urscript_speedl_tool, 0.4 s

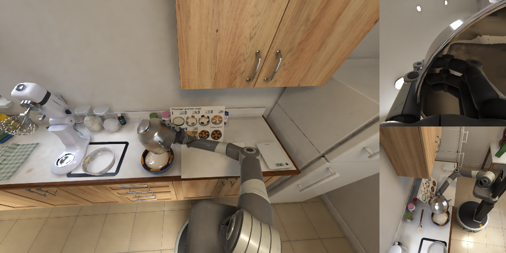R -162 548 493, -63 -75 -20, -71 66 -24, 1, tips 0 -46 188, 30 -18 139, 0 -21 135, -30 -15 142. Base. Head 11 47. Camera 871, 0 73 68, 100 0 0

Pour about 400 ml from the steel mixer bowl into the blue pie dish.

speedl(in_tool([0.001, -0.030, 0.008, 0.00, 0.00, 0.00]), a=5)
rq_move(255)
set_thumb([0.000, 0.000, 0.000])
set_index([0.000, 0.000, 0.000])
set_middle([0.000, 0.000, 0.005])
set_ring([0.000, 0.000, 0.000])
set_base([0.000, 0.000, 0.000])
set_head([0.00, 0.00])
